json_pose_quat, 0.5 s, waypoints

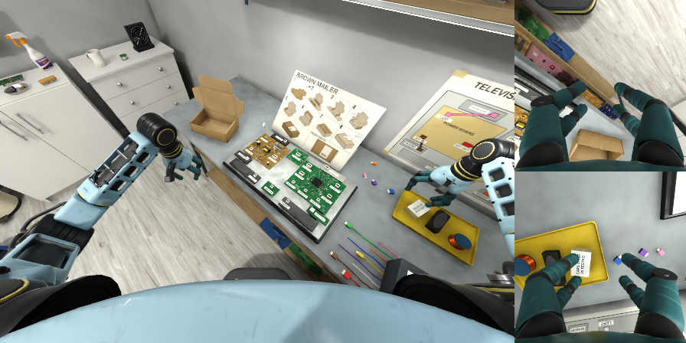R 395 -581 122, 2 5 -100, 82 58 4, 57, tips 19 -36 131, 19 37 131, -19 36 131, -19 -36 131. L 462 244 154, 9 0 -100, 0 100 0, 37, tips 18 27 131, 19 -27 131, -19 -27 131, -19 27 131. Base. Head 0 56. Camera 124 -1 668, 56 0 -83, 0 -100 0
{"right": {"position": [0.395, -0.581, 0.122], "rotation": [0.003, -0.460, -0.888, -0.026], "gripper": 0.057, "thumb": [0.019, -0.036, 0.131], "index": [0.019, 0.037, 0.131], "middle": [-0.019, 0.036, 0.131], "ring": [-0.019, -0.036, 0.131]}, "left": {"position": [0.462, 0.244, 0.154], "rotation": [0.045, 0.002, 0.999, 0.002], "gripper": 0.037, "thumb": [0.018, 0.027, 0.131], "index": [0.019, -0.027, 0.131], "middle": [-0.019, -0.027, 0.131], "ring": [-0.019, 0.027, 0.131]}, "base": [0.000, 0.000, 0.000], "head": [-0.002, 0.980]}

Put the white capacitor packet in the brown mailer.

{"right": {"position": [0.379, -0.648, 0.120], "rotation": [0.000, -0.523, -0.852, -0.001], "thumb": [0.019, -0.037, 0.131], "middle": [-0.019, 0.037, 0.131]}, "left": {"thumb": [0.018, 0.028, 0.131]}, "head": [-0.005, 0.979]}
